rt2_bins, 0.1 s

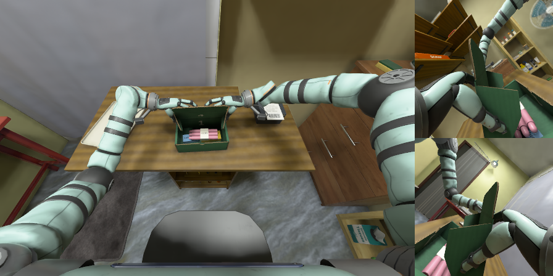R 523 -34 906, -14 63 -76, -1 77 64, 81, tips 14 -12 103, 17 89 104, 3 89 105. L 518 81 903, -7 -58 -81, -13 81 -57, 81, tips 14 11 103, 17 -90 104, 3 -89 105. Base. Head 0 48. Camera 157 0 1317, 53 0 -85, 0 -100 0

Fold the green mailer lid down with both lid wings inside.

0 125 127 125 128 115 128 23 128 128 128 128 128 128 128 128 128 125 128 125 129 115 127 1 128 128 128 128 128 128 128 128 128 128 128 128 128 128
